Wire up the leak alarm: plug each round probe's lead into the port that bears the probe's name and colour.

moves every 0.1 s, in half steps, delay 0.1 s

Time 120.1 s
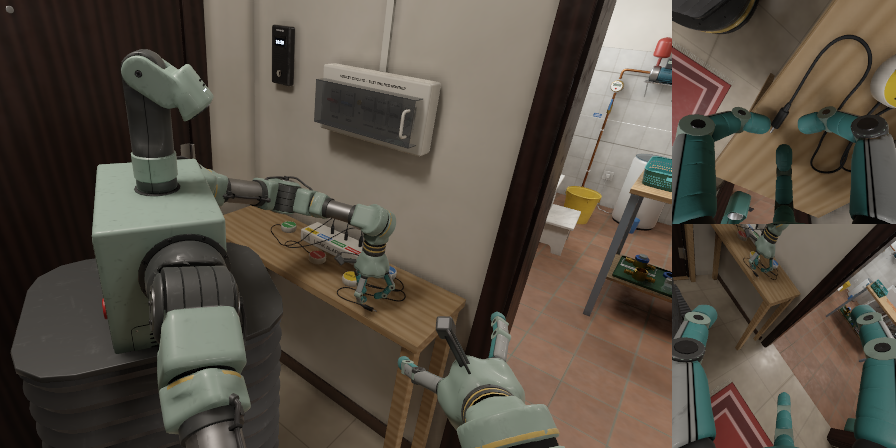C526 R554605362514546587599492488142t500418647i571541647m429541647e496623288 L535683502500600500453500588032t500524633i521488633m479488633e470620529

L498544503
L497526500
hold
hold
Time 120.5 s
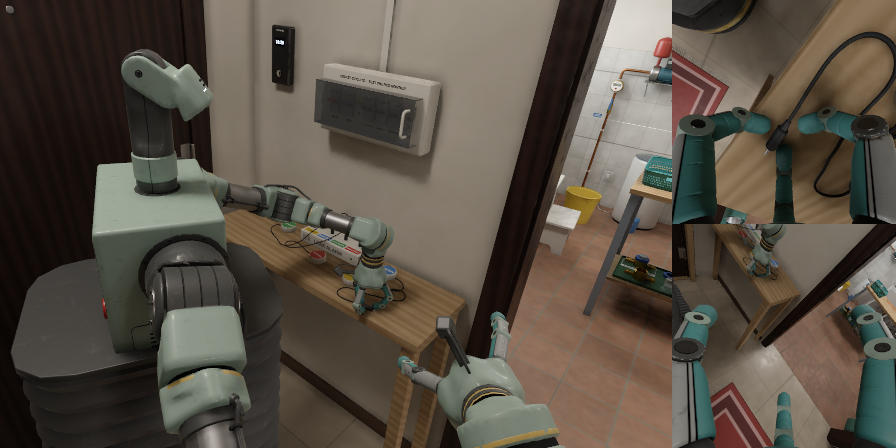C526 R554605362514546587599492488142t500418647i571541647m429541647e496623288 L535689503500600500453500588032t500524633i521488633m479488632e469624527

L497500500
Lt500495500i496502500m504502500
hold
Li496502500m504502500
Lt500497500i496502500m504502500
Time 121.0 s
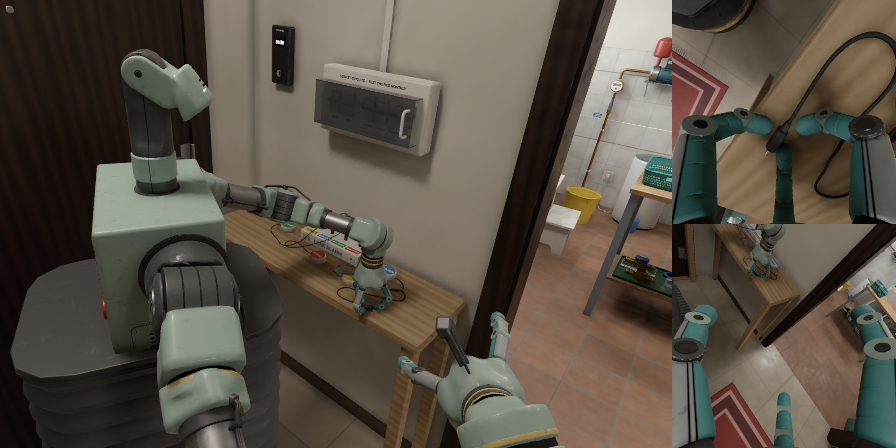C526 R553605362514546587599492488142t500418647i571541647m429541647e496623288 L535689503500600500453500588025t500520632i518490632m482490632e469624527

Lt500497500i496502500m504502500
Lt500497500i496502500m504502500
Lt500497500i496502500m504502500
Lt500496500i500499500m499500500
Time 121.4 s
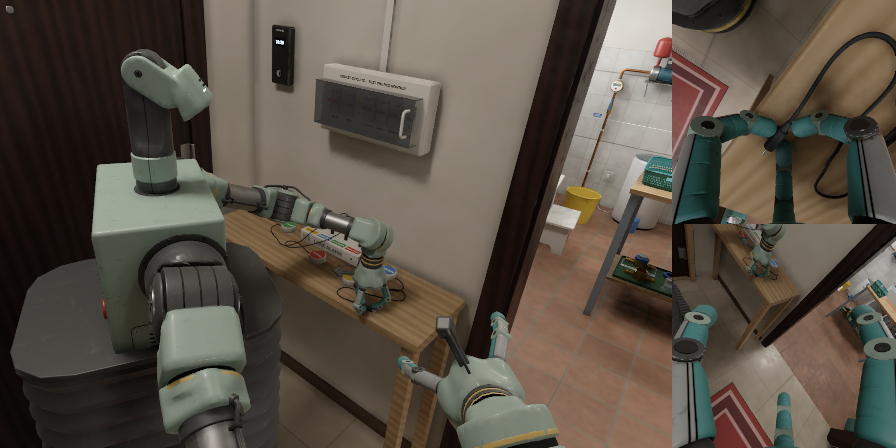C526 R553605362514546587599492488142t500418647i571541647m429541647e496623288 L535689502500600500453500588017t500517632i514492632m486492632e469624527

Lt500496500i501499500m499499500
Lt500499499i497502498m503502498
Lt500498497i491505495m509505495
Lt500495495i487508491m513507491
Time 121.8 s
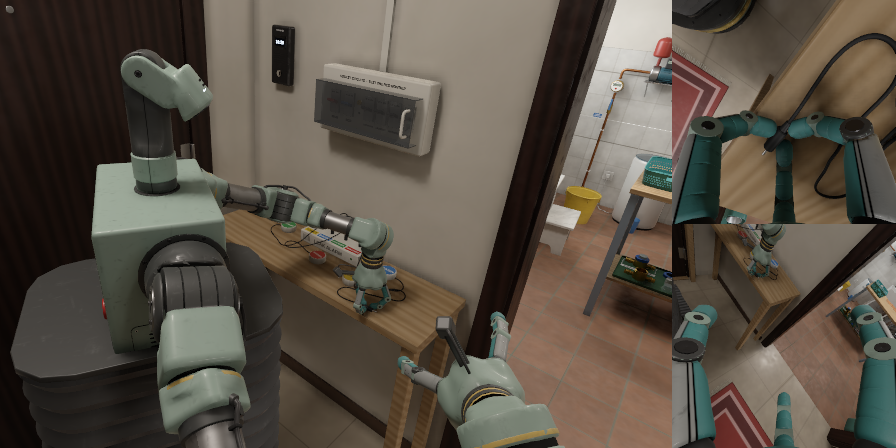C526 R553605362514546587599492488142t500418647i571541647m429541647e496623288 L535689503500600500453500588015t500514632i514492632m486493632e469624527

Lt500494495i487507491m512505492
Lt500493497m511504494
hold
hold
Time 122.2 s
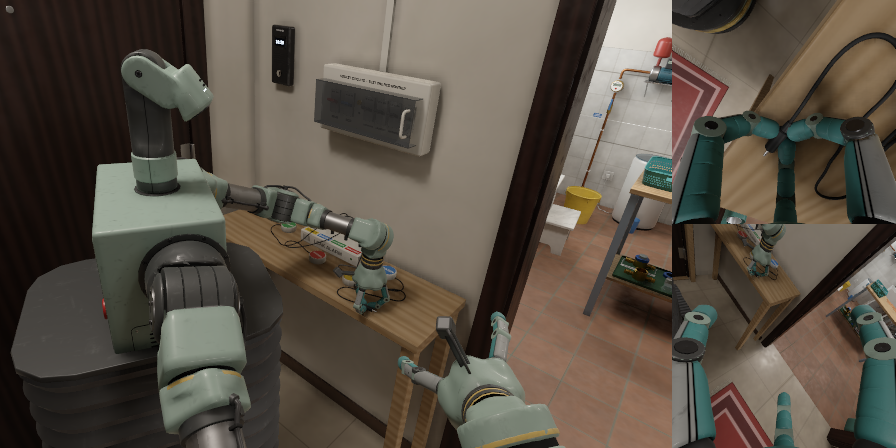C526 R554605362514546587599492488142t500418647i571541647m429541647e496623288 L535689502500600500453500588008t500511630i513493631m490498630e469624527

hold
Lt500496497i488508492
hold
hold
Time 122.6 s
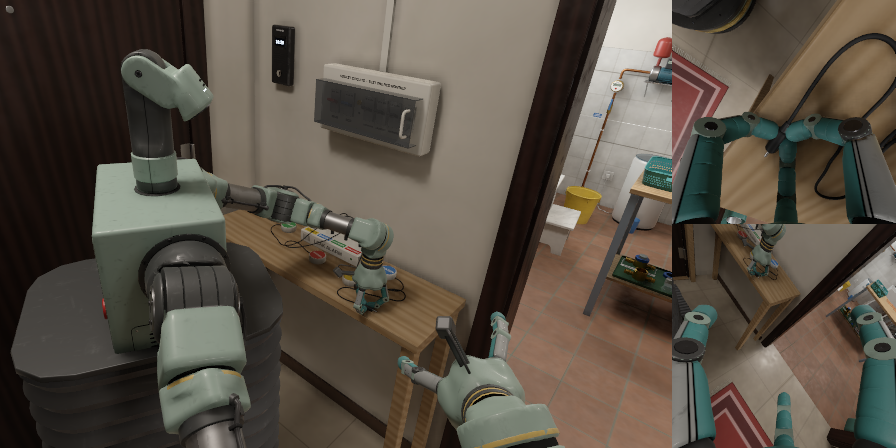C526 R554605362514546587599492488142t500418647i571541647m429541647e496623288 L535689503500600500453500588007t500511630i512492631m490499630e469624527

L499486502
L501470506501502498500
L508446513504508495500
L515426524509516492500
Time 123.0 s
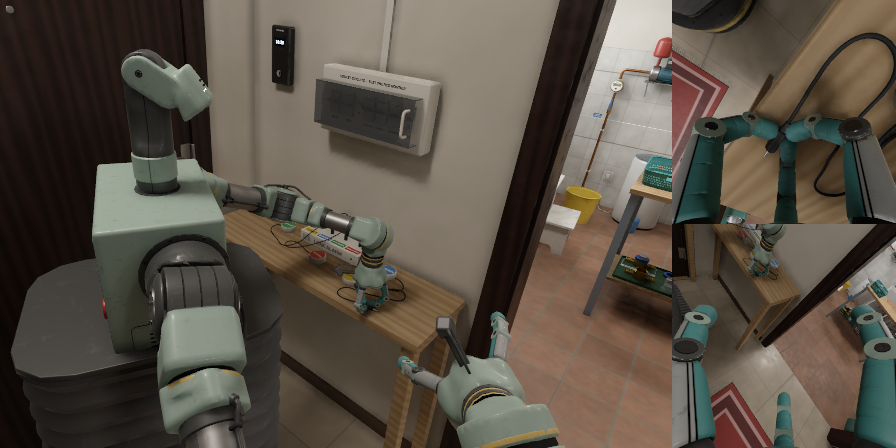C526 R554605362514546587599492488142t500418647i571541647m429541647e496623288 L536687503500600500453500588007t500511630i512492632m490499630e469622528

L527406540514526488500
L535394556519534484500
L532396574526540482500
L523406590529544482500
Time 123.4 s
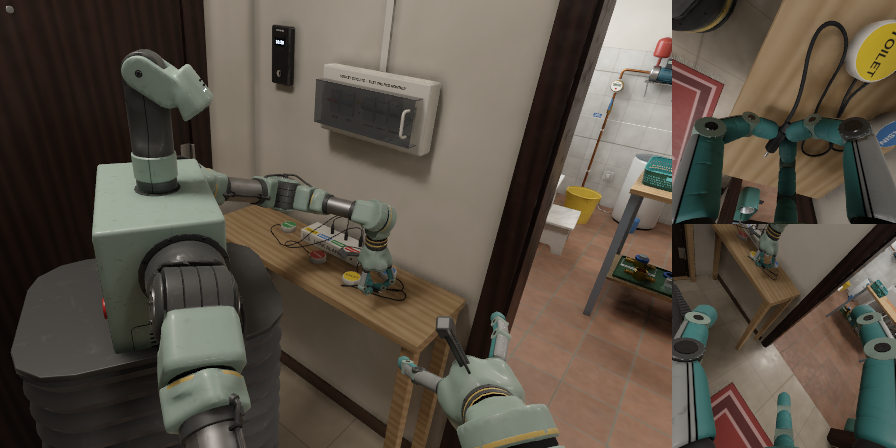C526 R554605362514546587599492488142t500418647i571541647m429541647e496623288 L541672510508599508467495594008t500511630i512492632m490499630e470613532

L501426606532546481500
L482440617533548482500
L465454626536548485500
L456462632538546486500
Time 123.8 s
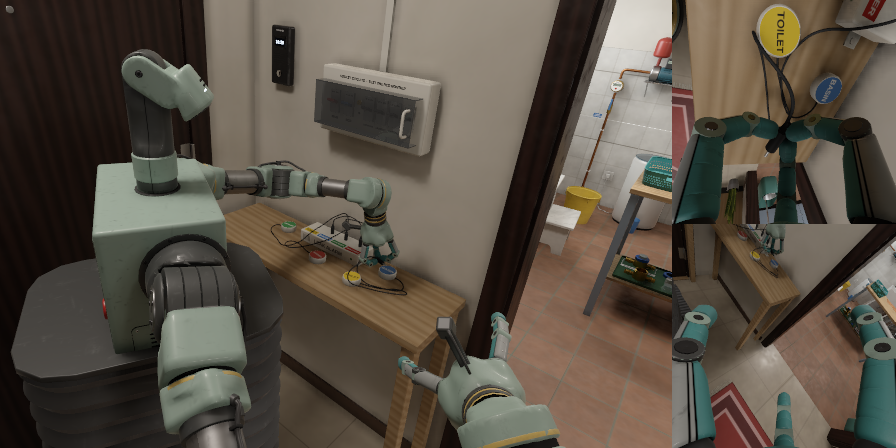C526 R554606362514546587599492488142t500418647i571541647m429541647e496623288 L542660528523595521492480598008t500511630i512492632m490499630e460610540

L446470632540544487500
L437478628540542490500
L425486624539538492500
L413494615538536493500
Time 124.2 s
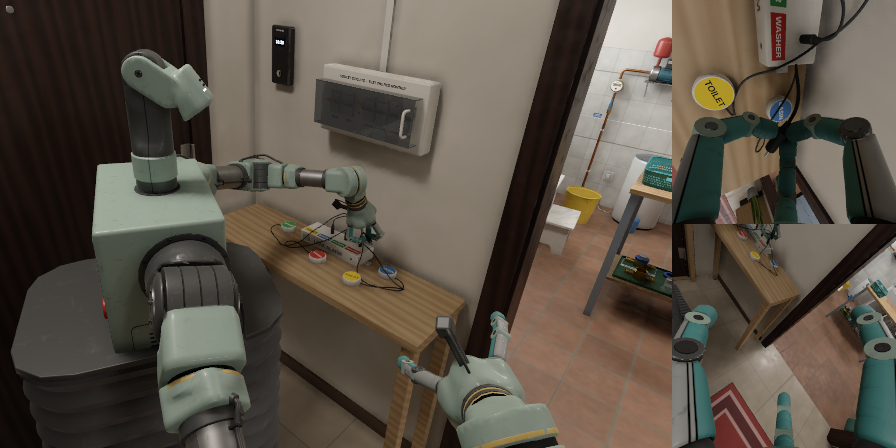C526 R553605362514546587599492488142t500418647i571541647m429541647e496623288 L533655550536587535514458590008t500511630i512492632m490499630e441610548

L403504610536532495500
L395510603536530495500
L389512601536528495500
L387514600537528498500
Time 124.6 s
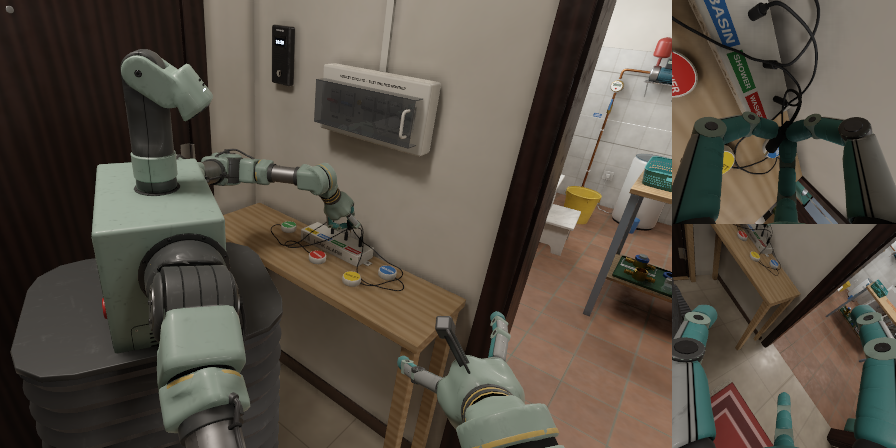C526 R553605362514546587599492488142t500418647i571541647m429541647e496623288 L518655569546577544528440575008t500511630i512492632m490499630e418608552

L387514600537526498500i488509491m510500494
L393516599538526499500
L408520599538524499500
L430524597540524500500
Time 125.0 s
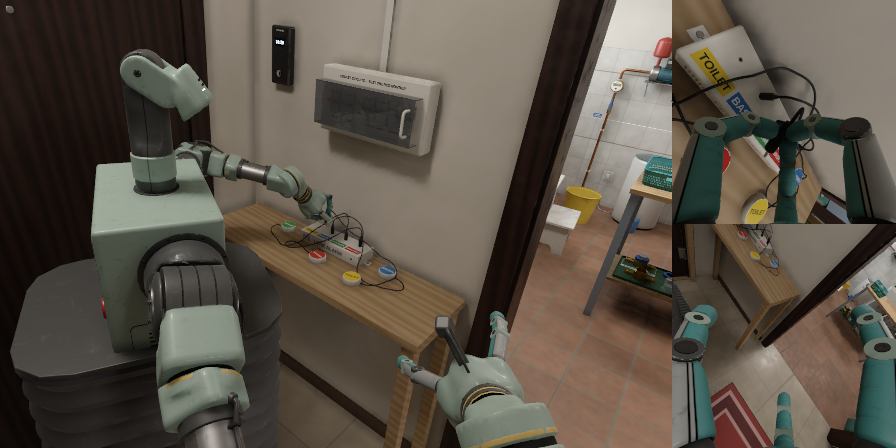C526 R553605362514546587599492488142t500418647i571541647m429541647e496623288 L500658587554566552537425555007t500511630i513493632m490499630e398603552

L468532593540522500500
L501538586539522502500
L529542572533518502500
L537538558529514502500
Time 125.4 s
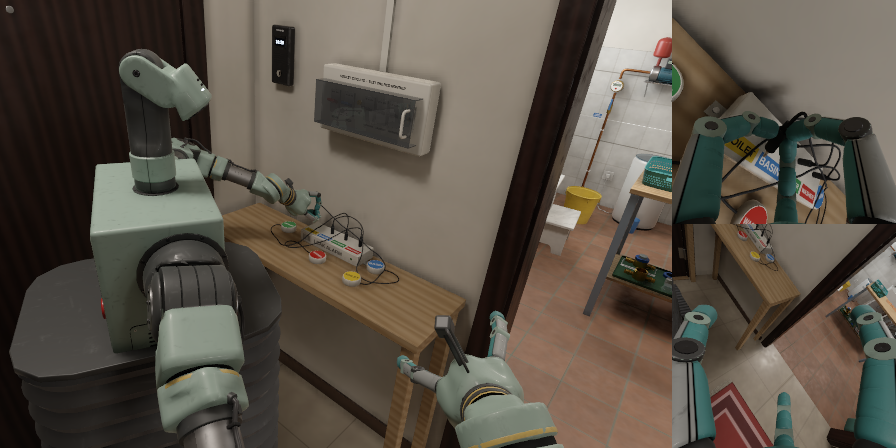C526 R553605362514546587599492488142t500418647i571541647m429541647e496623288 L495663603562553558543416531007t500511630i513493632m490499630e397606551

L532528537
L520516520511504498500
L508506509
hold
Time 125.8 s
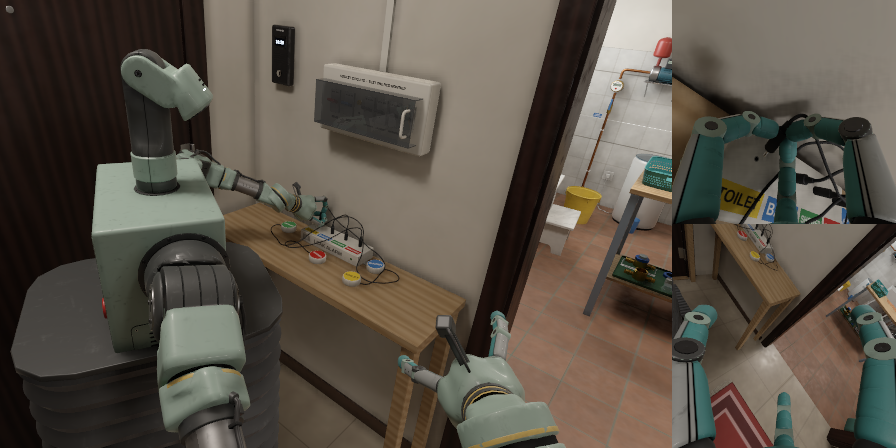C526 R554605362514547587599492488142t500418647i571541647m429541647e496623288 L501668609564547560545413520007t500511630i513493632m491499630e403612551

L500498500500500500500
hold
hold
hold
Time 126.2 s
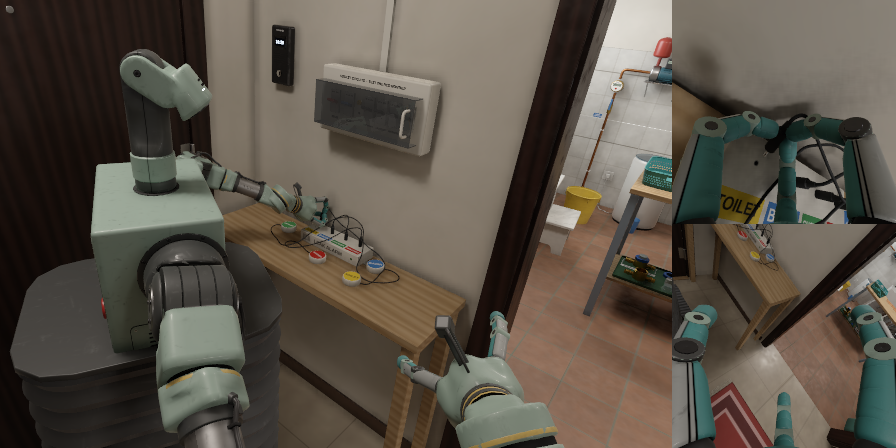C526 R553605362514546587599492488142t500418647i571541647m429541647e496623288 L501669610564547560545413520007t500511630i513493632m491499630e403612551

L492506494
L486512489
L487514490
L495510494t500494497i486508491m510501494
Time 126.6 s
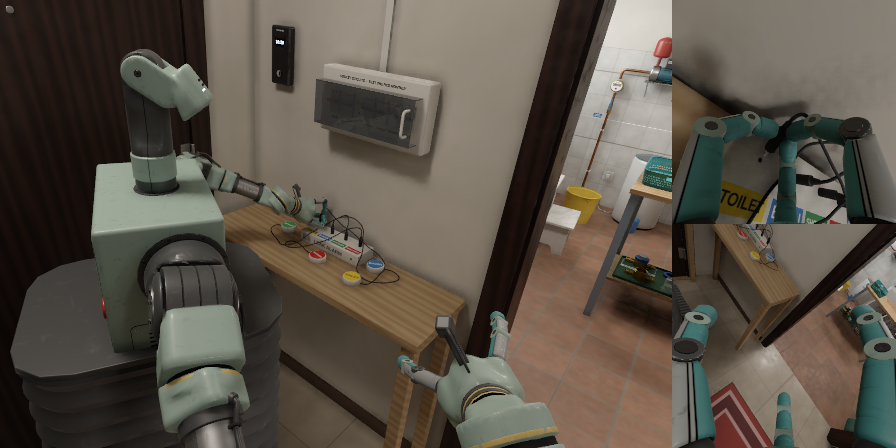C526 R553605362514546587599492488142t500418647i571541647m429541647e496623288 L500670608564547560545413520007t500511630i513493632m491499630e402612550

L501506496
L502504497
L502502497
L501504498
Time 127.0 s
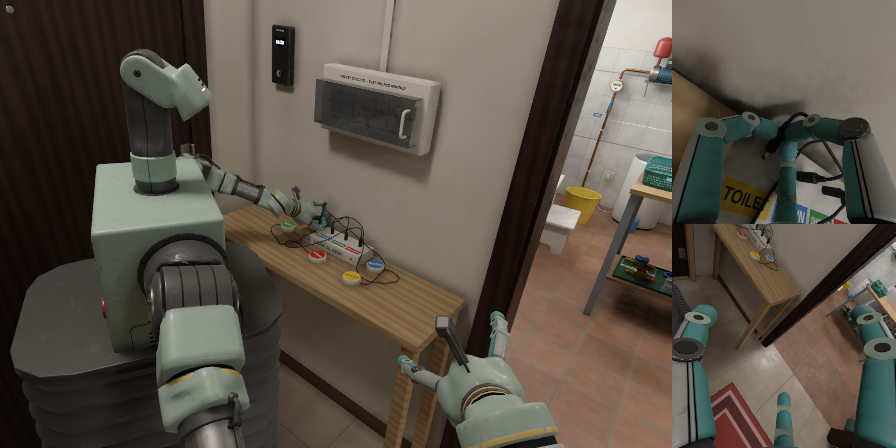C526 R553605362514546587599492488142t500418647i571541647m429541647e496623288 L500672608564547560545413520007t500510630i512492632m491500630e402613550

L504506498
L504508498
L505508496
hold
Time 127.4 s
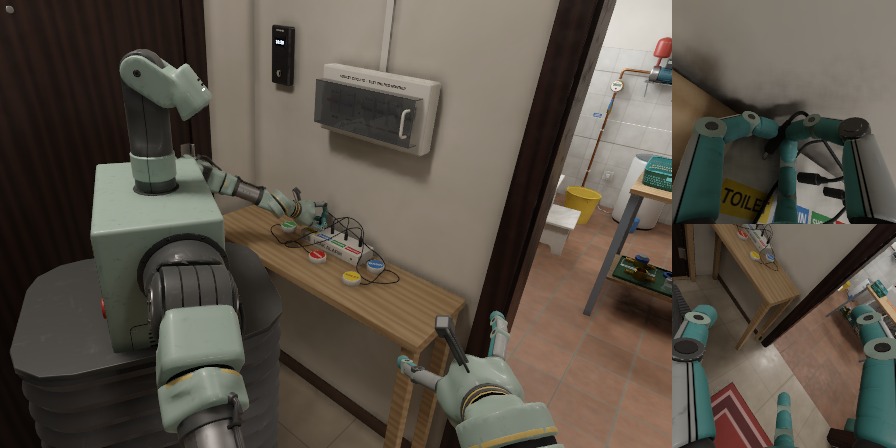C526 R553605362514546587599492488142t500418647i571541647m429541647e496623288 L501673608564547561545413520007t500510630i513493632m491500629e403614550

L499504492
L491500488500502503500
L488500483503506512500
L487500480502512524500
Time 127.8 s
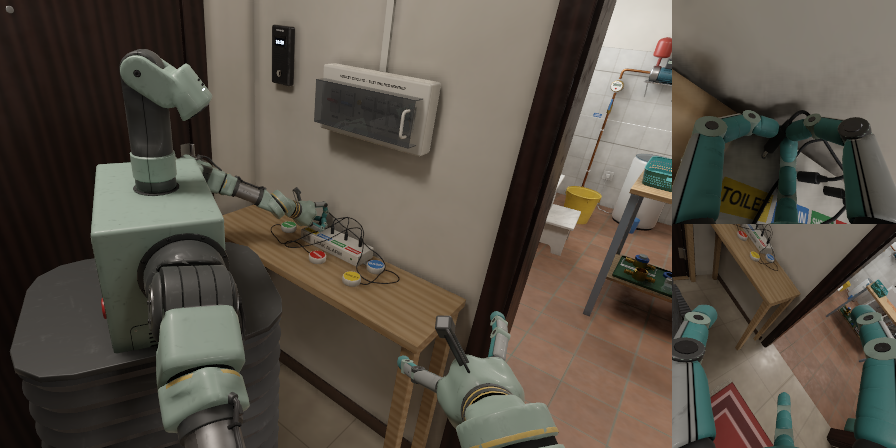C526 R553605362514546587599492488142t500418647i571541647m429541647e496623288 L500672607564548560547414518007t500511631i513493632m491500630e403613550

L490502477504516535500
L490504477504520541500
L490506477503524542500
L490510480502526544500
